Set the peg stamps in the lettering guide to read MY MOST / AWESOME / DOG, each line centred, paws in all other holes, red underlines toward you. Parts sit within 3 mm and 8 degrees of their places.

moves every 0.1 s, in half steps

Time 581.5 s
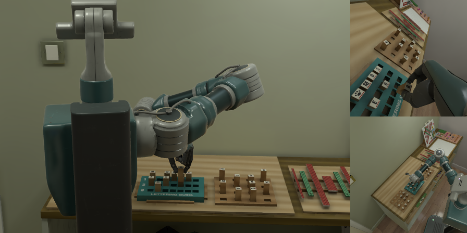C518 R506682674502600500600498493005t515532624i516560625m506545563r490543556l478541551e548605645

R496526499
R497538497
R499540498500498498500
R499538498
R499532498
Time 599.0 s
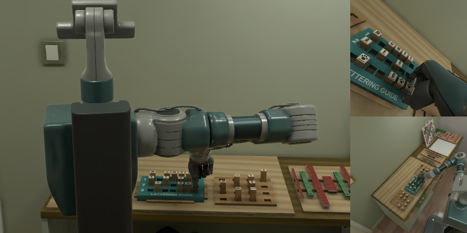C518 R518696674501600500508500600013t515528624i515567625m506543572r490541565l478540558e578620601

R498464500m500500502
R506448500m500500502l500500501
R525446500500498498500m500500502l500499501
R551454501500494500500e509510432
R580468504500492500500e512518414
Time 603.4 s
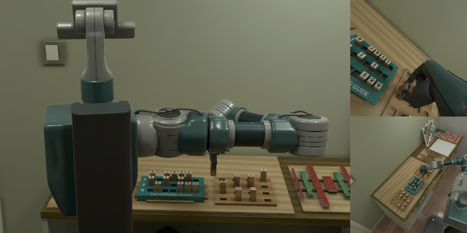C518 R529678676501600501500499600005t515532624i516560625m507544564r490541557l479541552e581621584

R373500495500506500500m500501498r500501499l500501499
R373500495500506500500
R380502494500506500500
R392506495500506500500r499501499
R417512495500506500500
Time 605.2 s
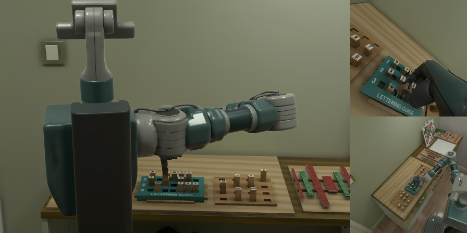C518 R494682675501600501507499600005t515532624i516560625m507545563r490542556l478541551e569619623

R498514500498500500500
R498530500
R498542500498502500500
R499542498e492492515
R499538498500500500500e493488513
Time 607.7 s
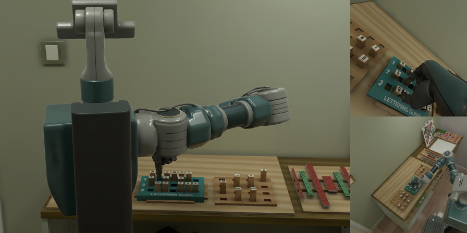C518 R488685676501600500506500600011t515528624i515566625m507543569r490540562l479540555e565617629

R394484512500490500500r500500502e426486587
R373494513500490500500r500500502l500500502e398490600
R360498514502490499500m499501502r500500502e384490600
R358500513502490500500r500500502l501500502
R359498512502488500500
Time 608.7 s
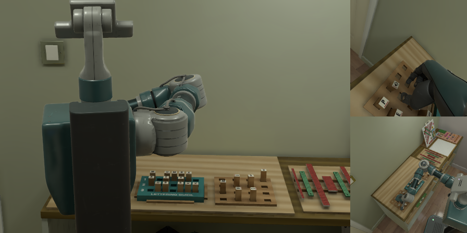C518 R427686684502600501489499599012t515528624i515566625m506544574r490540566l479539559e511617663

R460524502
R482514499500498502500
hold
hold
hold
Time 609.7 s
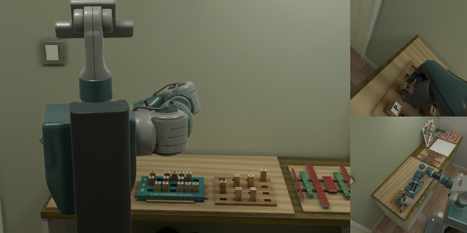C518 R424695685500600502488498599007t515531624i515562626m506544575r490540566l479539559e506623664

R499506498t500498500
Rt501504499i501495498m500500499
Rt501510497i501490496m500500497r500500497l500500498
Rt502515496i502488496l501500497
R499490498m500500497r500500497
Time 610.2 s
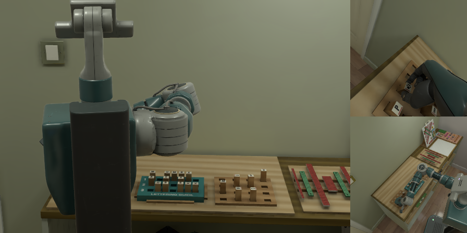C518 R423696685500600502488498599005t515532624i516560625m506544572r490540563l479539557e506624664

R499472498i502488496m500500497r500500497l501501498
R502448499500502500500t501513496m500500497r500500497l501500498
R507426498m500500497l500500498
R524424496500504498500m500500497r500500497l500500498
R543436492500506498500
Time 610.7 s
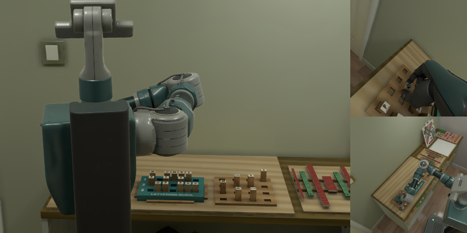C518 R427681684501600502490498599005t515532624i516560625m506544568r490540559l479540554e509616664

R569462489500508500500m500500497r500501497l500501498
R594482487500510500500
R614496484498512500500m500500497l500501498
R622498482498512500500
R627498481500510500500m500501498r500501499l500501499
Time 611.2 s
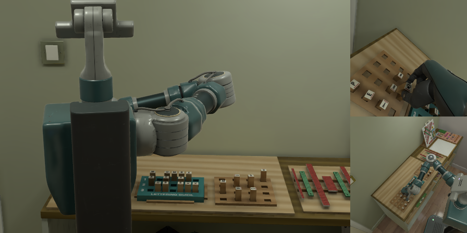C518 R453678681500600501499499600005t515532624i516560625m507544564r490541557l478541551e531613657

R627500479500510498500
R620504481500510498500
R605506483499508498500r500502499e593500425
R584514486498506500500
R558520490500504500500
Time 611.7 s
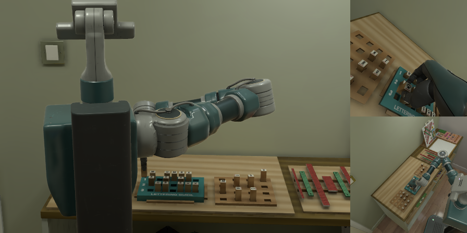C518 R479680677500600501506499600006t515532624i516560625m507545563r490543556l478542551e556614639

R534520494500504498500
hold
R500502498
hold
hold
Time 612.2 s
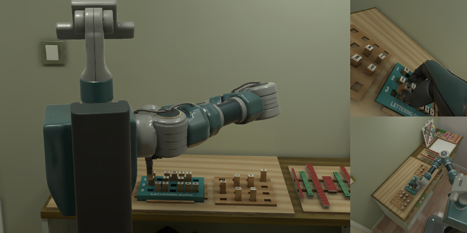C518 R482682676501600501507499600006t515532624i516560625m507545563r490543556l478542551e560615636

R499512496500498502500
R500528494499496504500
R501540494
R501544496
R499538498
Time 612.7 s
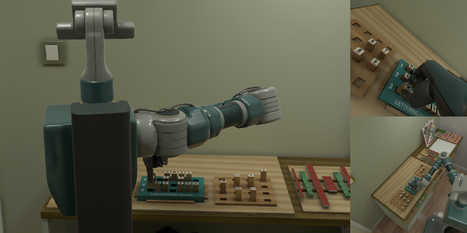C518 R483690676500600501505499600006t515532624i516560625m507545563r490543556l478542551e560618635

R496532499
R499526498501500502500
R499524498
hold
hold
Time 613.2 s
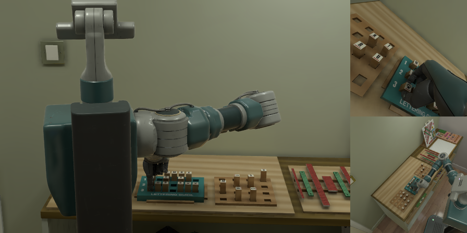C518 R483695676498600501505499600006t515532624i516560625m507545563r490543556l478542551e560622636

R499500498
hold
R499500498
Rt501506498i501494498
R498502500t499500500i500499500
Rt500499500i500501500
Rt500499500i500502500
Rt501498500i500502500
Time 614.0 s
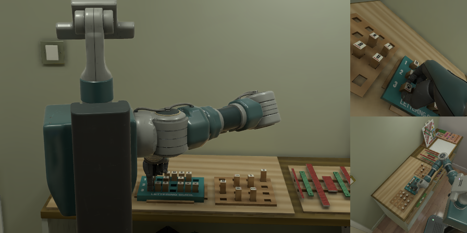C518 R483696676499600501505499600009t515530624i516562625m507545563r490543556l478542551e559622636

R499500498t500498500
Ri499501500
Rt500499500i500503500m500500503r500499502l500500502
Ri500503500m500498507r500498506l500499503
R499498498i500502500m500497506r500499504l500499503
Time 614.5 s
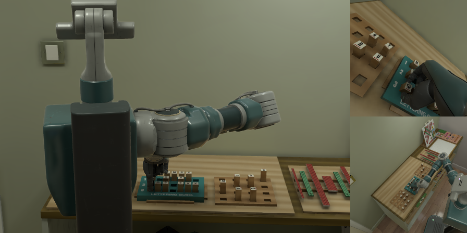C518 R483696676499600501505499600012t515528624i516565625m507544568r490541560l478541553e559622636

R499480498m500499506r500499503l501498506
R499458498m500501504r500498504
R486444497500500498500m500501504e499472504
R472446495500498498500r500499503
R446460494500496498500r500500502l500500501
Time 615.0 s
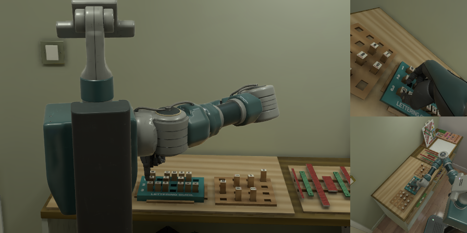C518 R479686676499600501505499600012t515528624i515566625m507544574r490539564l479539559e559617637

R426476491500494500500
R404486490500492500500
R390494486500492498500r500501501e398496575
R380498484500492498500e386496574
R378500483500492498500
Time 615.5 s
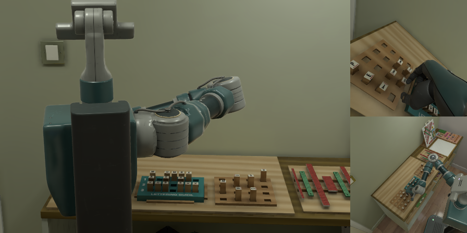C518 R454684673500600501498499600012t515528624i515566625m507544574r491540566l479539559e537616654

R390504486500492498500
R405510486500494500500
R428520490502496500500
R449528491502496500500
R472522495
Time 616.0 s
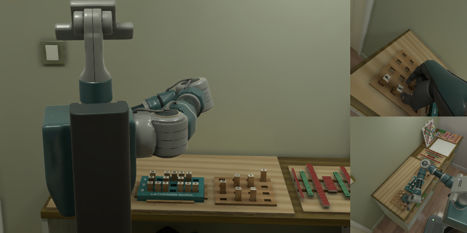C518 R435688671501600502493498600012t515528624i515566625m507544574r491540566l479539559e515619663

R488510497
hold
hold
hold
R499516498498500500500
R499530498t500502500i500497500
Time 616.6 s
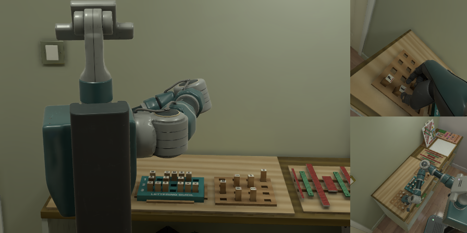C518 R434689671501600502493498600012t515528624i515566625m507544574r491540566l479539559e514621663

R499536498t500504500i500495500
R498528500i500495500
R499518498t500503500i500495500
Rt500499500i500498499
Rt500505499i501493498m500500499r500500499l500500499
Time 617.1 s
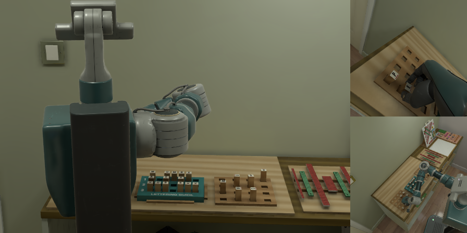C518 R434696671501600501493499600007t515530624i515561626m507544574r491540566l479539559e513624663

Rt501511497i502489496m500500497r500500497l500500497
Rt501515496i502487496l501500497
R499490498m500500497r499500497
R499472498i502487496m500500497r499500497l501501498
R502448499500506502500m500500497l500500498
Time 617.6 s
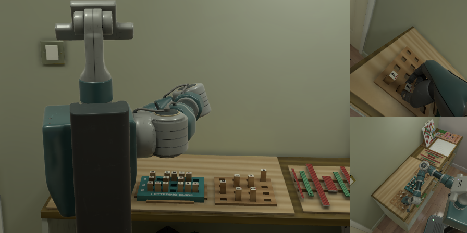C518 R434694671501600501493499600005t515532624i516560625m507544570r490540562l479540556e513623663

R508428500500514500500t502513496m500500497r500500497l500500498
R522424503500528500500m500500497l500500498
R540436506500540500500m500500497r500501497l500501498
R568460509500554500500
R594482514500562498500m500500497r500501498l500501498e544490489
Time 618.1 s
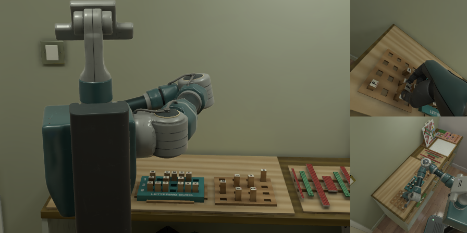C518 R442678673500600501520499598005t515532624i516560625m507544565r490541558l478541553e517616662

R613496516500568498500e552468482
R624500517499568498500e564452475
R627502518498568500500m500501499r500501499l500501499e568450468
R629496520500570500500e569464464
R629498520500570498500e570484462
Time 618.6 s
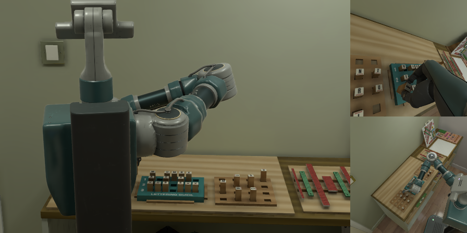C518 R473678677500600500571500570005t515532624i516560625m507545563r490542557l478542551e533607655

R627500518500568498500r500501499e566486459
R627500518500568498500e565486457
R627498518500568498500e563496454
R621502518499564498500e558510457
R608506515500558498500
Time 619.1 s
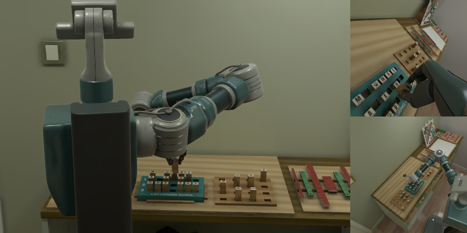C518 R505678682501600500598500519006t515532624i516560625m507545563r490543556l478542551e550605644

R584512511500546498500
R560520507500532498500
R534518505500520498500
R514510502
hold
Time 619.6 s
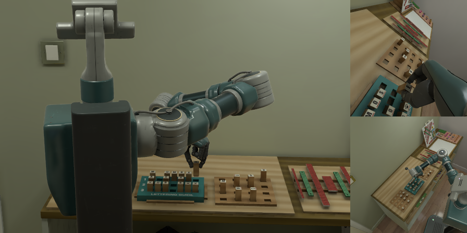C518 R519682684501600500600499493006t515532624i516560625m507545563r490543556l478542551e555609640

hold
hold
R497512497500498502500
R495528495
R497540495500498502500
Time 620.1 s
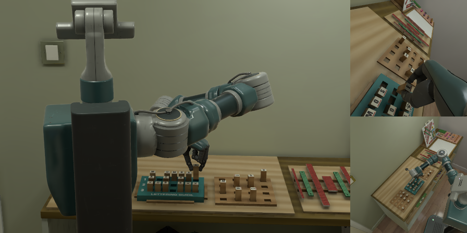C518 R519685684500600499600500494006t515532624i516560625m507545563r490543556l478542551e555610640

R499542498
R499538498
R497532497
R497524497502500500500
R499522498
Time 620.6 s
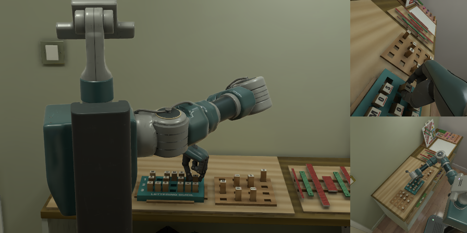C518 R519694684500600500600500494006t515532624i516560625m507545563r490543556l478542551e554613642

hold
R499504498
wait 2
R499500498t501507498i501493498
R500502498t500501500i500499500
Rt500499500i500501500
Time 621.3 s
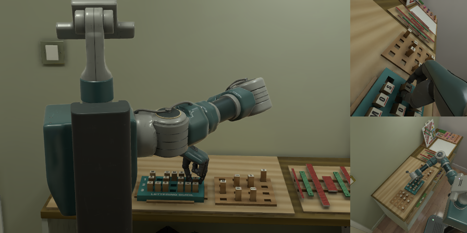C518 R519696684500600500600500494007t515531624i515561626m507545563r490543556l478542551e553614642

Rt500498500i500502500
Rt500498500i500502500
Rt500498500i499503500
R498500500t500498500m500500501
Rt500499500i500503500m500501504r500497503l500499501
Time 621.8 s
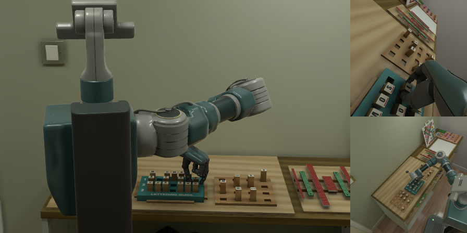C518 R519696684500600500600500494012t515528624i515564626m507545563r490543556l478542551e554614642

R497486497m499499506r500498506l500498503
R499464498m499497506r500499505l501498506
R506448493m499499506r500500503l501499504e512476486
R518444488m500500505r500500502
R535454476r500500502l501499503
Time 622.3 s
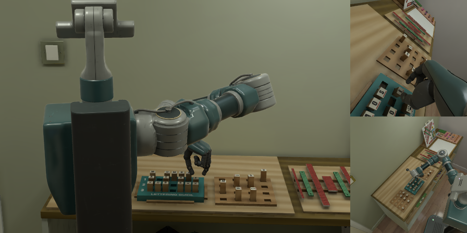C518 R521686683500600500600500494012t515528624i515566626m506544572r490540562l478540556e556610639

R557470463498498500500m500500502r500500502
R576484451r500500502
R593492443500498498500m500500501r500500502l500500502
R593500441501498496500r500500502l500500501
R587508444
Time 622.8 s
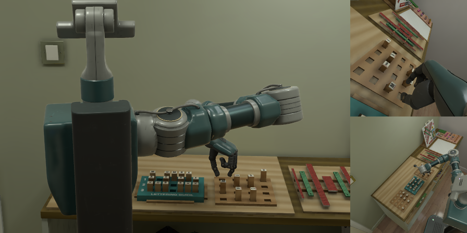C518 R542684670501600500600499496012t515528624i515566626m506543574r490540565l479539559e571613619

R567516455499498498500
R549526469
R527524482
R511514490
R501502496
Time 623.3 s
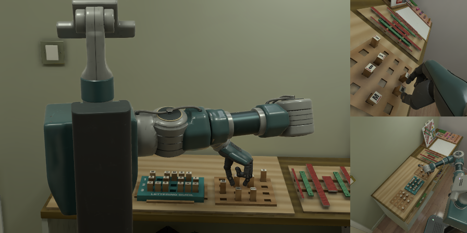C518 R551689665501600499600499496012t515528624i515566626m506544574r490540566l479539559e576617607

hold
hold
R498516500502500500500
R498532500t500503500i500496499
R499536498502498500500t500505500i500494500
R499528498
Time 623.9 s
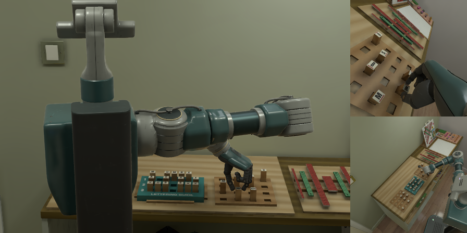C518 R551694665501600500600499497008t515530624i515563625m506544574r490540566l479539559e576618608

R499516496t500504500i500495500
Rt500502499
Rt501508498i502491497m500500498r500500498l500500499
Rt501513496i502486495m500500497r500500497l501500497
Rt501514496i502486495m500500497
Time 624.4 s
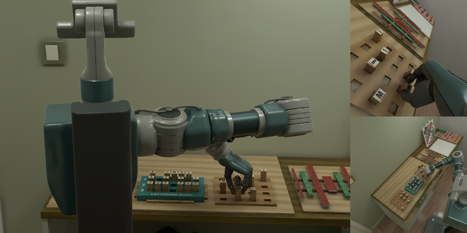C518 R551696665501600500600499497005t515531624i516560625m506544572r490540564l479539558e576618608

R498488500t501516495i502486495m500500497r500500497l501500497
R498470500m500500497r500500497l500500497
R494446499500508500500m500500497
R488428499500518500500m500500497r500500497l500500498
R473424508500536500500m500500497l500501498
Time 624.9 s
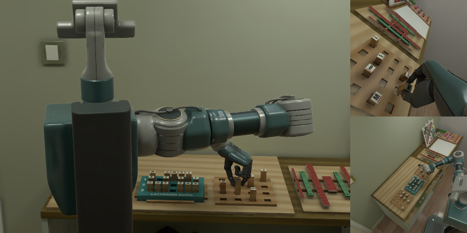C518 R550687665501600500600499492005t515532624i516560625m506544568r491540560l479539554e576617607

R450438516500554500500m500500497r499501497
R423460526500570500500
R397482534498580500500m500500497l500501499
R377496539498588500500e413468624
R364500542498590500500t502515495m500501498r500501499l500501499e405474614
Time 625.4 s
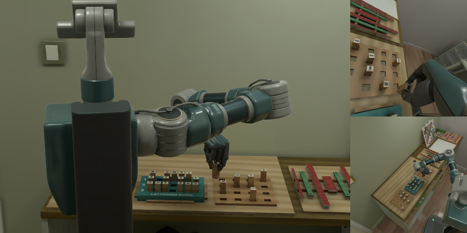C518 R530678672501600499578499438005t515532624i516560625m507544564r490541557l478541552e563611632

R361498543500592500500e405488598
R360500541500590502500e414502577
R368504539501586502500t502514496r500501499l500501499e422508563
R383508536502576500500
R408514528500562500500
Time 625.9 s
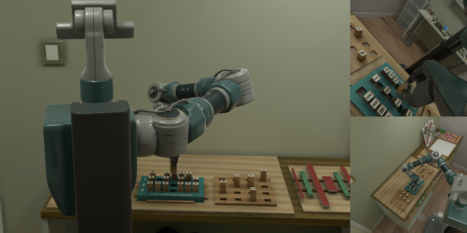C518 R498678682501600499516498401005t515532624i516560625m507545563r490542556l478542551e542610651

R433522520500544502500
R460522510501526502500
R483514504502512500500
hold
hold
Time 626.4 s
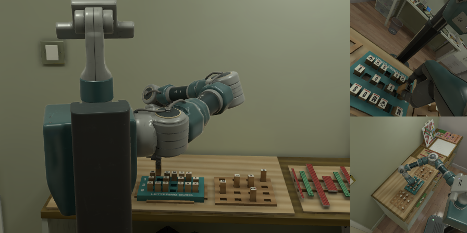C518 R488682686500600498494498400005t515532624i516560625m507545563r490542556l478542551e536613654

R500514498503500503500
R500528498503502503500
R500540498
R499542498
R499538498
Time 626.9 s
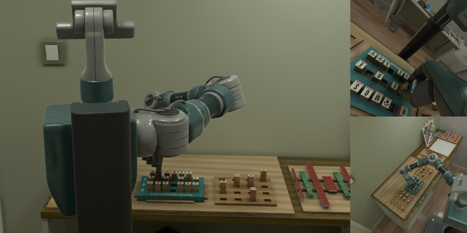C518 R489689686499600500493499400005t515532624i516560625m507545563r490542556l478542551e537616654

R499532498
R499526498
R499522498
R499514498
hold
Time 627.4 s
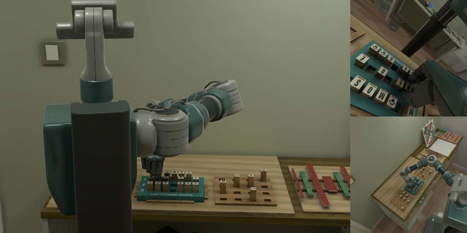C518 R489695686499600499493499400005t515532624i516560625m507545563r490542556l478542551e536619655

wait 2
R499500498t501508498i501493498
R499502496t499500500i500499500
Rt500499500i500501500
Rt500499500i500502500
Rt501498500i500502500
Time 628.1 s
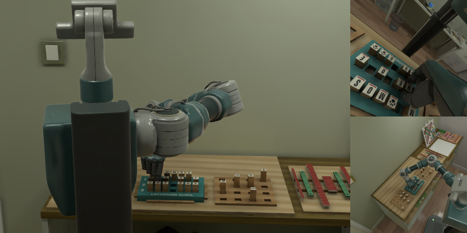C518 R489696686499600500493500400008t514530624i516561626m507545563r490542556l478542551e536619655

Rt500498500i499503500
Rt500497500
Rt500499500i500503500m500498503r500500503l501498503
Rm500498505r500499504l500499503
R499488498m500499508r500498507l501498506
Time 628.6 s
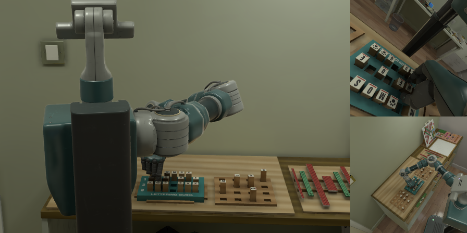C518 R489696686499600500493499400012t515527624i515565626m507543566r490542558l478541553e536619655

R499466498l500499504
R493448496m500500504r500500504l500500503
R481444493m500500502r500500502l500500502
R462454486m499500502r500500502e486474507
R441468479m499500502e477478511
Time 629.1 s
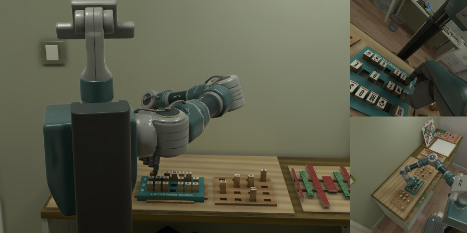C518 R485686685499600500493500400012t515528624i515566626m507543572r490541564l478540558e536614655

R423482470r500500502l501500501e465492518
R406492464e455504522
R396498461m500501501e447506524
R391500460l500499501e436502525
R396502461
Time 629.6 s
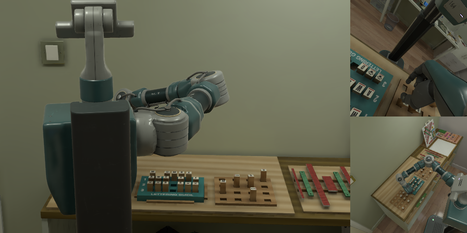C518 R462684677499600500493500400012t515528624i515566626m506543574r490541566l479539559e524613660

R410506465
R427514471
R448524478
R466524487500498500500
R485516494
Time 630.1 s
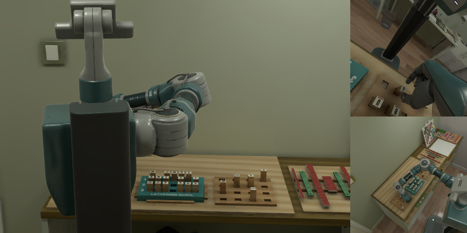C518 R446688671500600500493500400012t515528624i515566626m506544574r490541566l479539560e512616663

R495504497
hold
hold
R500516498
R501530496t500503500i500496500
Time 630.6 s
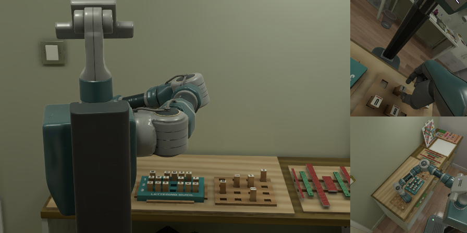C518 R445689671499600500494500400012t515528624i515566626m506544574r490541566l479539560e512617663

R501538496t500505500i500494500
R499528498t500505500i500493500
R499516498t500505500i500493500
Rt500503499i500495498
Rt501508497i502490496m500500498r500500498l500501498
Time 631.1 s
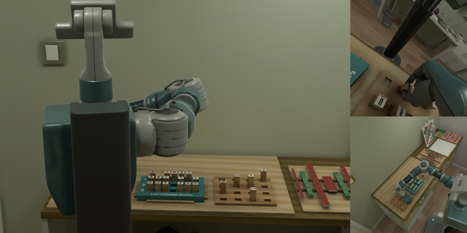C518 R446695670499600500494500400006t515531625i515561627m506544574r490541566l479539560e511620663

Rt501514495i502486494m500500497r500500497l501500497
R499500498t501516495i502486495l501501497
R499490498m500500497r500500497l501501497
R499472498t502515496m500500497r500500497
R499448498500494500500m500500497r500500497l500500498
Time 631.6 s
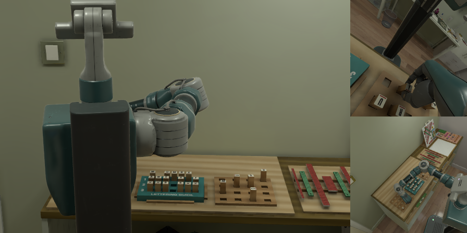C518 R446693670499600500494500400005t514532624i516559625m506544570r490541562l479540555e512619663

R500428500500482500500m500500497r500500497l500500498
R505424503500464500500
R515436508500448500500m500500497r500501497l500501498
R524460512500432500500
R532482519500420500500m500500497r500501498l500501498e470480503
